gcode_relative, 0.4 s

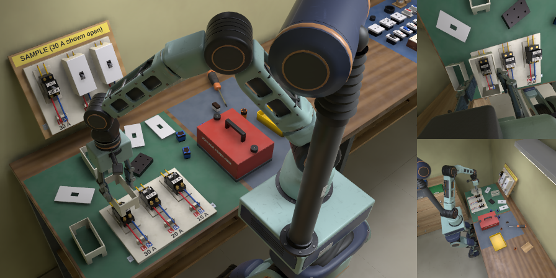R 353 375 944, 0 0 -100, 0 -100 0, 56. Base. Camera -399 664 1920, 55 -44 -71, -62 -79 1

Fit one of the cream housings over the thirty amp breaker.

G91 G1 X-2.9 Y3.7 Z-42.8 A-0.1 B-0.4 C0.8 S47.4
